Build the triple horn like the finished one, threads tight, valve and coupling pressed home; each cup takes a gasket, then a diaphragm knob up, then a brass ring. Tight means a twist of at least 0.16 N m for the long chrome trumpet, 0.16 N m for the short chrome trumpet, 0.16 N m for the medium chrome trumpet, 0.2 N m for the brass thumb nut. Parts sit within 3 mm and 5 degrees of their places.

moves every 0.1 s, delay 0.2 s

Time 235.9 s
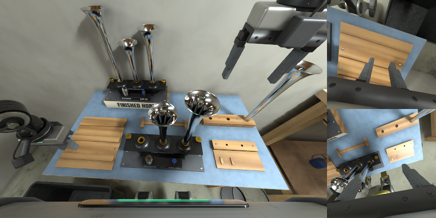C552 R552545310500600500600500494096e610497270 L407613288500600500400500497036e369536231 E500552

R559496524501453499500e513520491
R558496524501453499500e509515493
R557496523500454499500
R556496523500455499500
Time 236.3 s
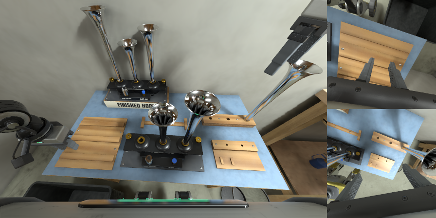C552 R577543319500600500581500558099e618507264 L407612288500600500400500497036e369536231 E500552

R555496523501456499500
R550496521501460500500
R539497517500468499500
R525498512500479499500
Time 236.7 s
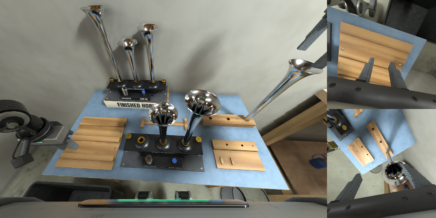C552 R600541329499600500530500595099e620511264 L407612288500600500400500497036e369536231 E500552

R511498506501490499500
R503499502
hold
hold
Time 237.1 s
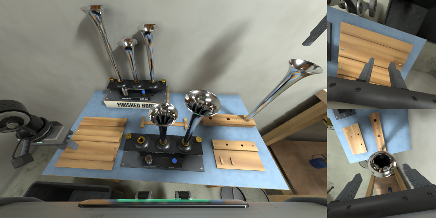C552 R609541333500600500505500600099e619511266 L407612288500600500400500497036e369536231 E500552

R499509501
R499519502
R500525502e503505497
R500525501
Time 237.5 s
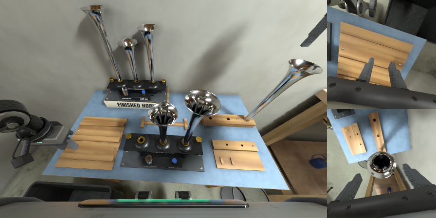C552 R609543333500600500505500600099e619512266 L407612288500600500400500497036e369536231 E500552

R499522500
R500519500
R500512500
hold
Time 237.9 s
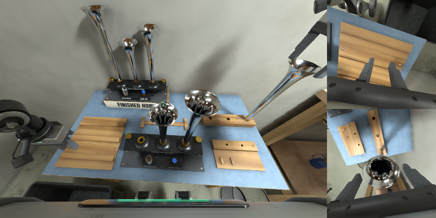C552 R609553333500600500505500600099e621515264 L407612288500600500400500497036e369536231 E500552

R500500500
hold
R500500500500500500494
hold
R500500500500500500494
